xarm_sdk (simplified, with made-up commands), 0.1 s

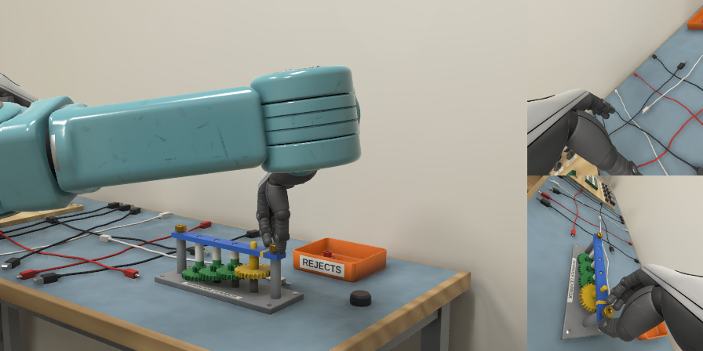R 533 -245 99, 0 -1 -100, 59 81 -1, 23, tips 15 28 124, 23 65 125, 6 66 125. L 459 292 206, 0 0 -100, -100 0 0, 96, tips 15 12 123, 21 -106 124, 4 -106 125. Base. Camera -269 -860 375, 77 61 -17, 62 -78 -1
right.set_servo_cartesian([533.0, -244.9, 98.6, -179.7, 0.3, 144.0])
right.set_gripper_position(202)
right.move_thumb(15.2, 27.9, 124.4)
right.move_index(23.5, 65.2, 124.9)
right.move_middle(6.2, 66.1, 125.0)
left.set_servo_cartesian([459.3, 292.3, 205.7, 180.0, 0.0, -89.9])
left.set_gripper_position(850)
left.move_thumb(15.2, 12.0, 123.1)
left.move_index(21.2, -105.7, 124.2)
left.move_middle(4.1, -106.2, 125.3)
base.move(0.0, 0.0, 0.0)

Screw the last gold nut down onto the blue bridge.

right.set_servo_cartesian([533.3, -244.6, 97.1, -179.5, 0.2, 170.4])
right.set_gripper_position(188)
right.move_thumb(15.2, 30.3, 124.4)
right.move_index(23.5, 63.7, 124.9)
right.move_middle(6.2, 64.0, 125.0)
left.set_servo_cartesian([459.6, 292.2, 205.8, 180.0, 0.0, -89.9])
